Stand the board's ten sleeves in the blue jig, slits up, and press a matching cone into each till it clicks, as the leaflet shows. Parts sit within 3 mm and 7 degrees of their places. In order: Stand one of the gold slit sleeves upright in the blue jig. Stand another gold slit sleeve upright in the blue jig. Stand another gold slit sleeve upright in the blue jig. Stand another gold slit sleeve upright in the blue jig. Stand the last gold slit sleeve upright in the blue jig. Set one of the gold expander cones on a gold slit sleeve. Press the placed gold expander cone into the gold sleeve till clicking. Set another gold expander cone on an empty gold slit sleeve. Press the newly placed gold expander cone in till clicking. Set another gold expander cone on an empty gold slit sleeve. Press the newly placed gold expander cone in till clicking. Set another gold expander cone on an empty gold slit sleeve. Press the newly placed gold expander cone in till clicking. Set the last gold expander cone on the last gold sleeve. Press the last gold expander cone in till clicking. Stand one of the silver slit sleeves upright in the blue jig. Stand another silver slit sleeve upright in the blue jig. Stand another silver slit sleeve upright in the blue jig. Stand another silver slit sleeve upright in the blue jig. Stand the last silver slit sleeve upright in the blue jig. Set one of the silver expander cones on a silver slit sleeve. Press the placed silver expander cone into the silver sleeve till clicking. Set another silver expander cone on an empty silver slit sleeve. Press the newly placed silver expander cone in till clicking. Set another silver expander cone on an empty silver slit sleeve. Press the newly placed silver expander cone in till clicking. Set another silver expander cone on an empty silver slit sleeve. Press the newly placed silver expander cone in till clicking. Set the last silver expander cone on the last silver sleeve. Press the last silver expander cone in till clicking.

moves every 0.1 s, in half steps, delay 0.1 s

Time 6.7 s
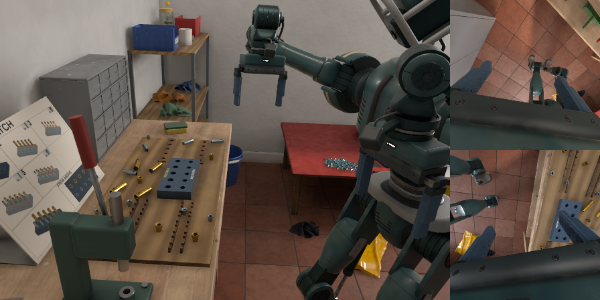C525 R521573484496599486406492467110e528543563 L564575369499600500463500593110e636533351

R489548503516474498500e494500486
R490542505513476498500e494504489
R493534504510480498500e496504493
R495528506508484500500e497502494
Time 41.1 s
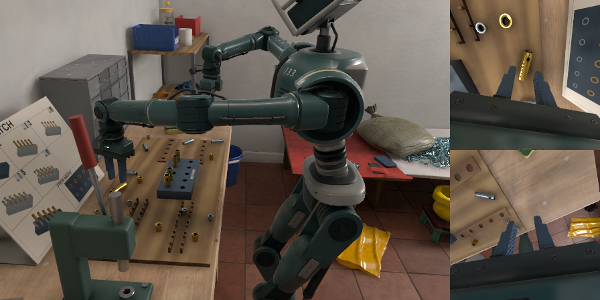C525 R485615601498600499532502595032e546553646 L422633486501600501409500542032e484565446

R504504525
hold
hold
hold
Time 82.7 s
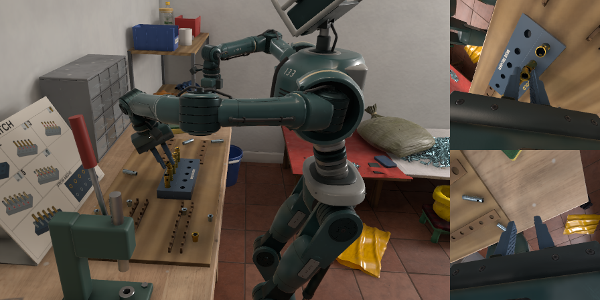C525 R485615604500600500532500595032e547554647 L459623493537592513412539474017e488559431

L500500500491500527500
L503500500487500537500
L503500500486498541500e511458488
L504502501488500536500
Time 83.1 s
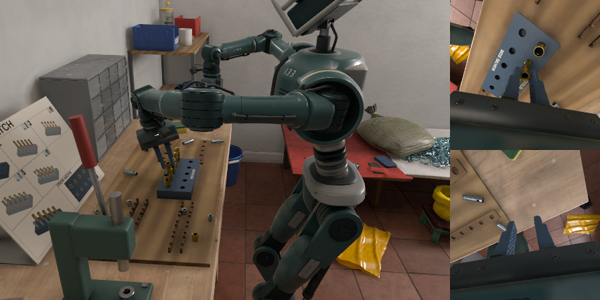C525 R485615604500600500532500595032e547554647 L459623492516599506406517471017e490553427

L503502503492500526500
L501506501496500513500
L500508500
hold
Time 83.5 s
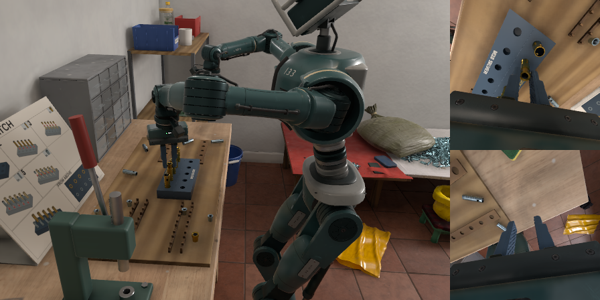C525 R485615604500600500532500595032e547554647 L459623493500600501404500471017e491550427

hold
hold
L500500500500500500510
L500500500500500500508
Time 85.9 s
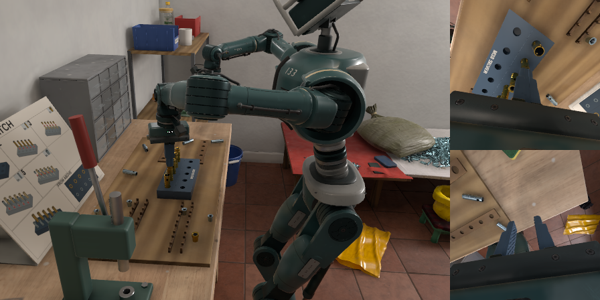C525 R486615604500600500532500595032e547554647 L459622493498600501404498471000e491549426

L499546499
hold
hold
L500548497
L500550497
L500552497
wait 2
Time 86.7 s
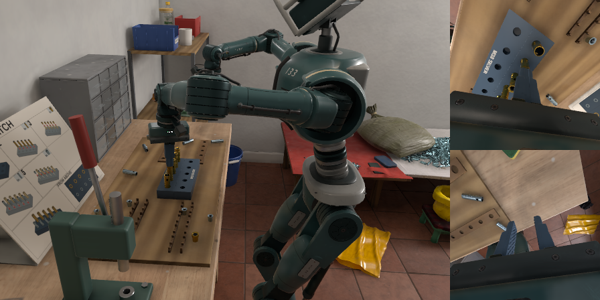C525 R486615604500600500532500595032e547554647 L459622493498600501404498470000e491550426

hold
hold
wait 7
L500518494500502497500
L504490484500506497500
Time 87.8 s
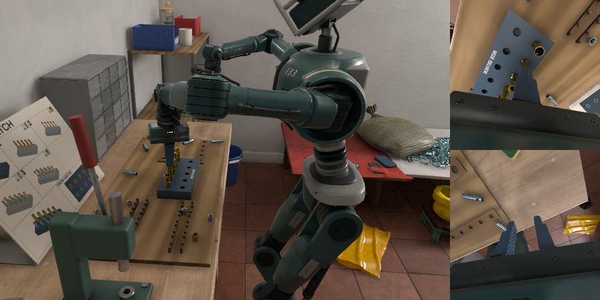C525 R486615604500600500532500595032e547554647 L459622493498600501404498471000e491550426

L515486446500526500500
L528490406501548501533
L536506383500572500500e565506402
L535518382500590500500e574512405
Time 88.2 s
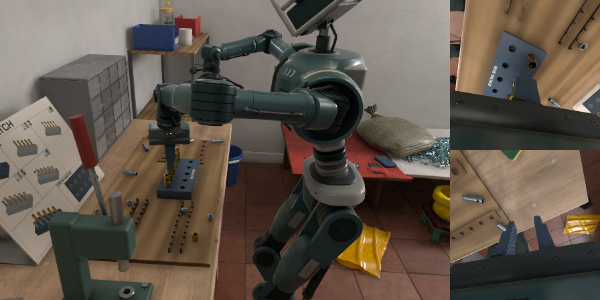C525 R486615604500600500532500595032e547554647 L463621479499600501400499494004e500550411

L535522384500600500500e578516414
L536524386499602499500
L536526386497602500500
L535530384497600500500
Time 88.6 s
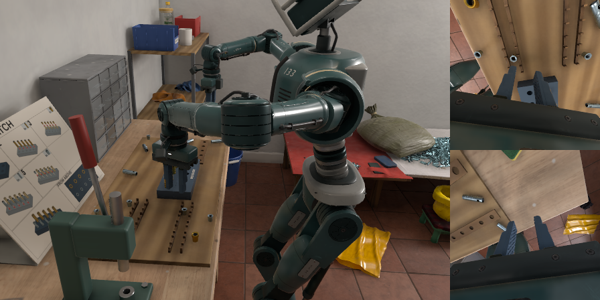C525 R485615604500600500532500595032e547554647 L469625458499600501415499553033e512553398

L535532384499588499500
L532532393500570500500
L523526423500544500500
L514518459499522499500
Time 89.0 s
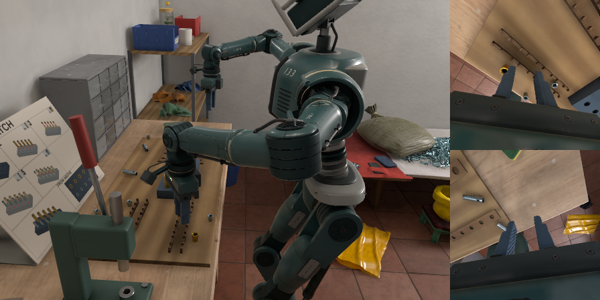C525 R485615604500600500532500595032e547554647 L476631434499600500461499592033e532560386

L504508484
hold
hold
hold
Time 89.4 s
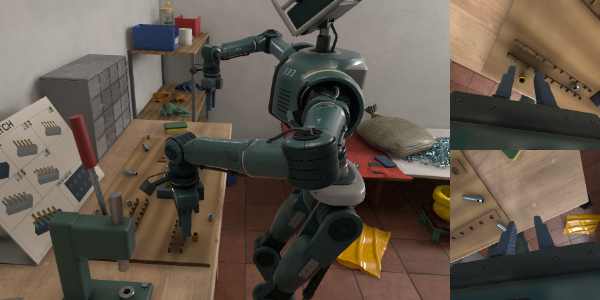C525 R485615604500600500532500595032e547554647 L478633428500600500470500595033e536561384

L514508505
L527516509
L531524510
L524526506
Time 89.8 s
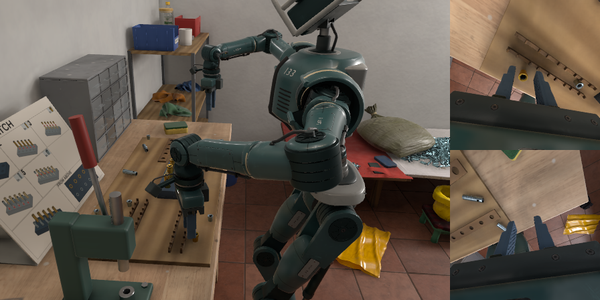C525 R485615604500600500532500595032e547554647 L481635429500600499470500595033e537562384

L513522504
L504516501500500500467
hold
hold
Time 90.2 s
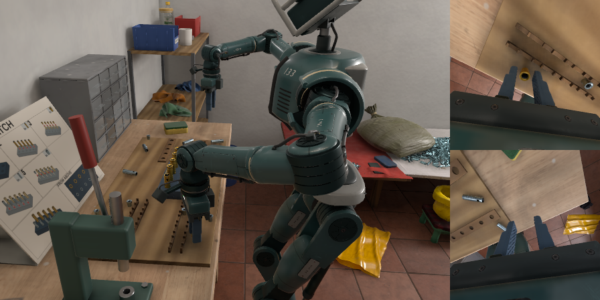C525 R485615604500600500532500595032e547554647 L483639430500600499470500595023e538563383

hold
L500498500
L497486503
L493472513501500501500
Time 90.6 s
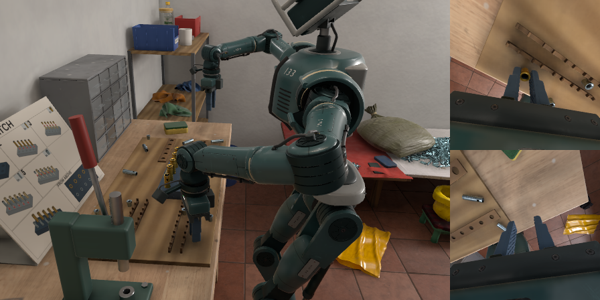C525 R485615604500600500532500595032e547554647 L483638430500600499470500595017e538563383

L472458547506502503500e464478512
L451452583511504503500e429468526
L437454608517506505500e412470538
L434460616521506506500e415478543
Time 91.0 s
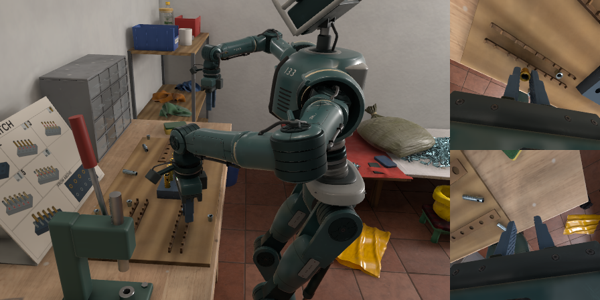C525 R485615604500600500532500595032e547554647 L477630442498600505472495596017e531559386

L433464618524506506500e419480548
L433466618524506506500e422484553
L434470616520506505500e424486560
L439476608516506507500
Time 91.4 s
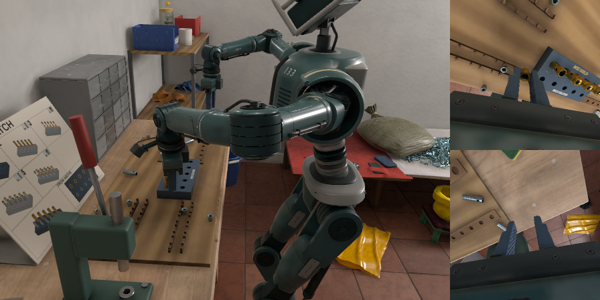C525 R485615604500600500532500595032e547554647 L463623467495598521477479595017e514555396

L455486576510504504500
L476496540506500503500
L490502513
L497502503501500501500
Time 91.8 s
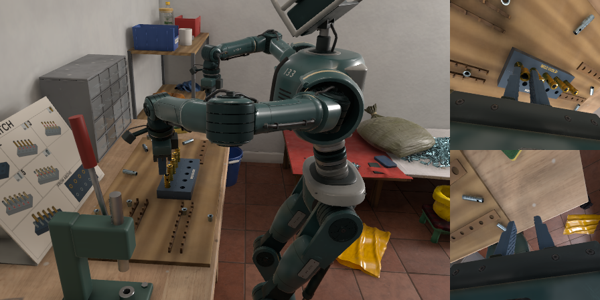C525 R485615604500600500532500595032e547555647 L456620481493596527479472594017e503554406

L500500500
L500500500
L503500500501502501500
L511504503511510503500
L520508505521518504500
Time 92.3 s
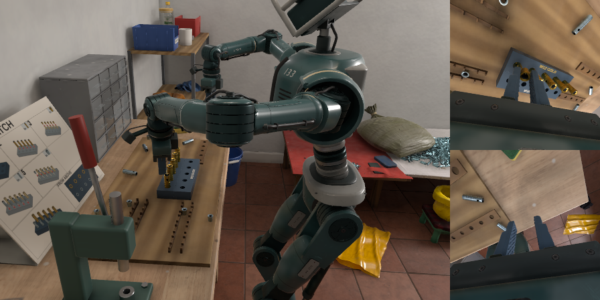C525 R485615604500600500532500595032e547555647 L456620481493596528480471594017e503554406

L517510502518516504500
L508510500
hold
L500504497494500497500
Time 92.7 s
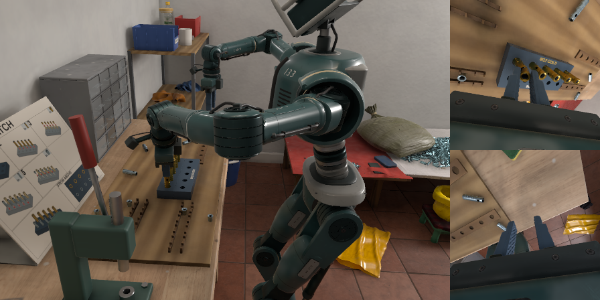C525 R485615604500600500532500595032e547555647 L459622482494592538490461592017e507558402

L500502497482500496500
L500502500470500497500
L500500503460500495500
L500500503456500494500e451460569
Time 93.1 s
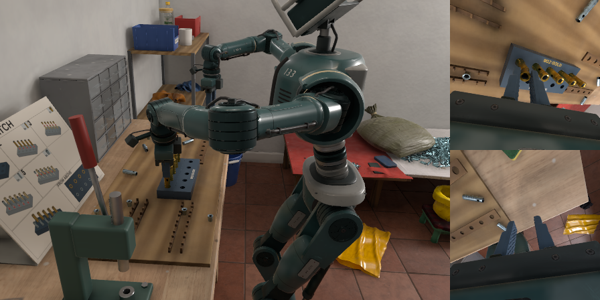C525 R485615604500600500532500595032e547555647 L459623481496596528489472595017e503556406

L499500504462500494500
L500504503473500497500
L500508500486500498500
L500508500
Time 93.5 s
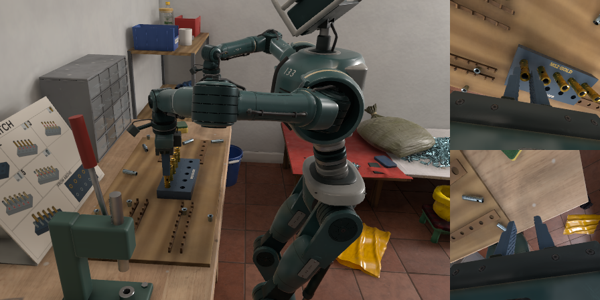C525 R485615604500600500532500595032e547554647 L459623482499600501488499599017e495549419

hold
L500502500
hold
hold
L500500500500500500510
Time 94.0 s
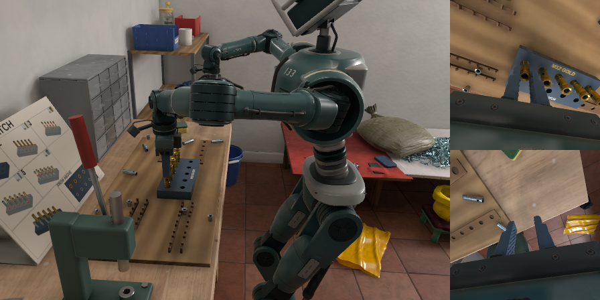C525 R485615604500600500532500595032e547554647 L459624482500600500488500599017e494550419

L500500500500500500508
hold
hold
L500496500
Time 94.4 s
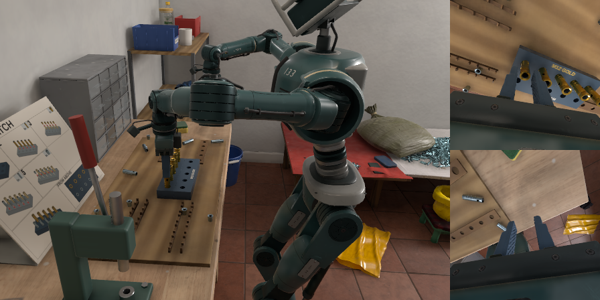C525 R485615604500600500532500595032e547554647 L459624482500600500488500599025e494550419

L500486500
L500482500
L500486500
L500492500501500499475
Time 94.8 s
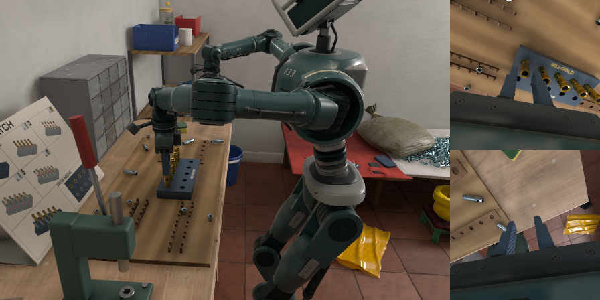C525 R485615604500600500532500595032e547554647 L459622482500600500488500599025e495549419

hold
hold
hold
hold
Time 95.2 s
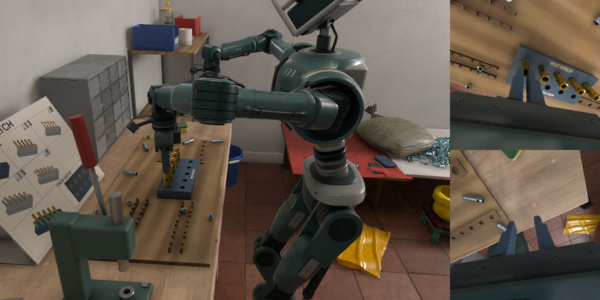C525 R485615604500600500532500595032e547554647 L459621482500600501488499599003e495549419

hold
L500504500
L500510500
L500518500
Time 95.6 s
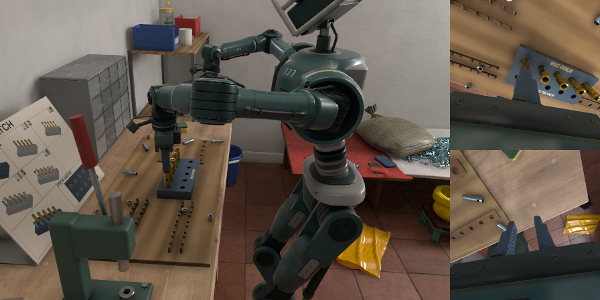C525 R485615604500600500532500595032e547554647 L459621482500600501488499599000e495549419

L500522500
L500528500
L500536500499500499500
L500540500
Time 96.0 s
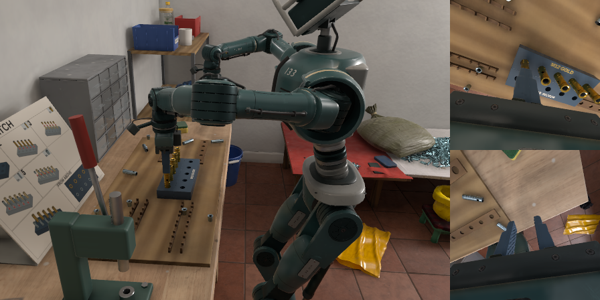C525 R486615604500600500532500595032e547554647 L459622482499600500488500599000e495549419

L501542499
L501544499
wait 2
L497514503
L488488510500504497500
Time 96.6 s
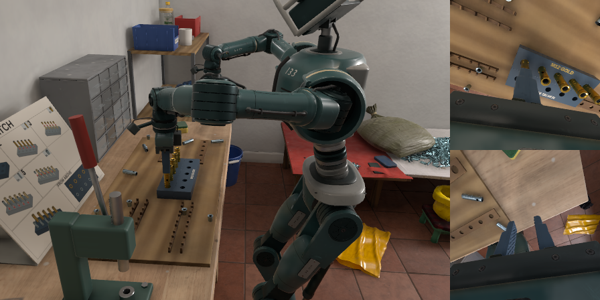C525 R486615604500600500532500595032e547554647 L459623482499600500488500599000e494550419

L454488539501516499500
L423498567501528501529
L403520585501540501500e449522612
L399532586501546501500
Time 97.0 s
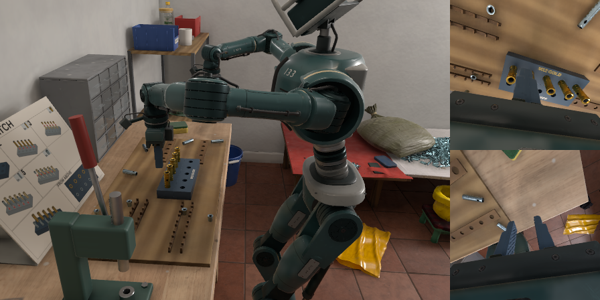C525 R486615604500600500532500595032e547554647 L448622492501600500502500600002e487552434

L405536581501544501500
L416538572501536501500
L434532556501526501500
L459526535500514503500
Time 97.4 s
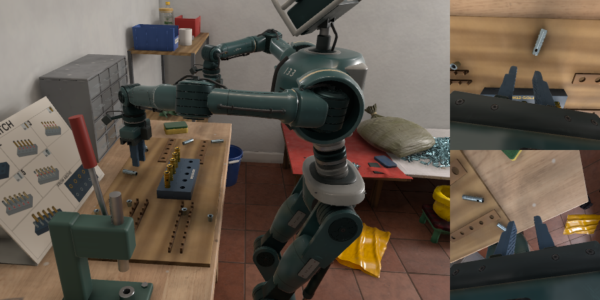C525 R485615604500600500532500595032e547554647 L432628506502600500528499596029e483560454

L481514515
L493506504500502503500
hold
hold
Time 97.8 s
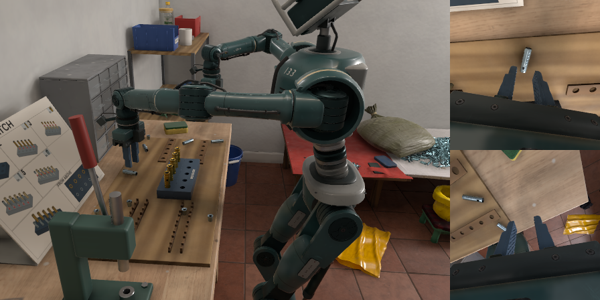C525 R485615604500600500532500595032e547554647 L426632511501600500534500594029e483564464

L500502500502500504500
L497514497506500517500
L497526497511498529500
L498536496512498534500
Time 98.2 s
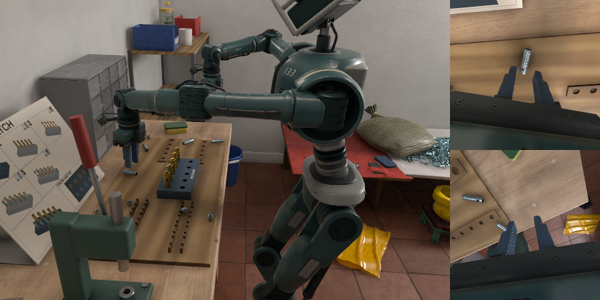C525 R485615604500600500532500595032e547554647 L426634511493600503534500594029e483563456

L501536499511500529500
L503530500508500518500
L501518501504500507471
L500508500500500500500
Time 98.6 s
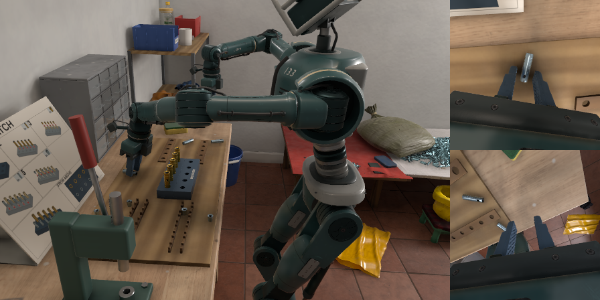C525 R485615604500600500532500595032e547554647 L426640511475596509533499594029e483564449

hold
L500500500
hold
hold
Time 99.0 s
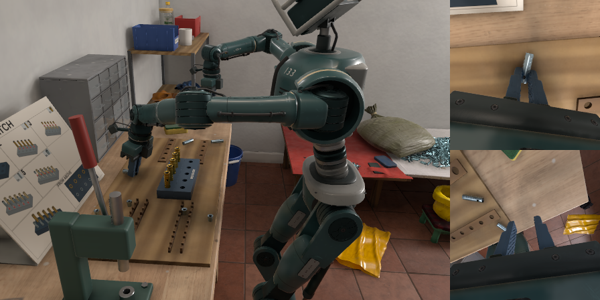C525 R485615604500600500532500595032e547554647 L426641511476597509534500594013e483564449

L500498500
L500482500503498500500
L501458499507492498500
L513420495521472492500
L527390492538452483500
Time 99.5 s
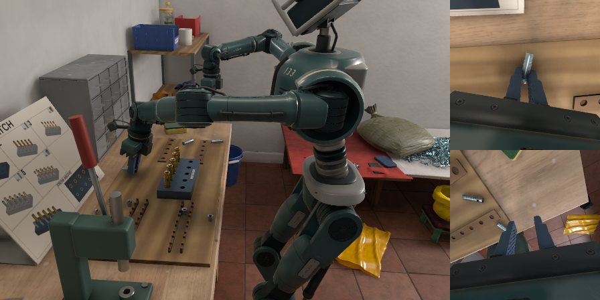C525 R485615604500600500532500595032e547554647 L426635510476596512529496595013e484560445

L543384486552434472500
L557398480557426463500e537470400
L571418477557422455500
L580434477557424449500
